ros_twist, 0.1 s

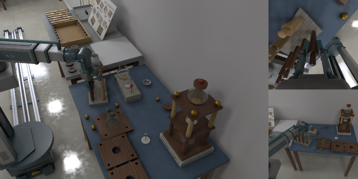R 525 -321 127, 0 0 -100, -87 -50 -1, 21. Camera 297 -1339 1011, 34 66 -67, 89 -46 -1

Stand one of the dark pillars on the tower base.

twist: {linear: {x: -0.025, y: -0.079, z: 0.077}, angular: {x: 0.00, y: 0.00, z: 0.00}}
gripper: {position: 0.013}
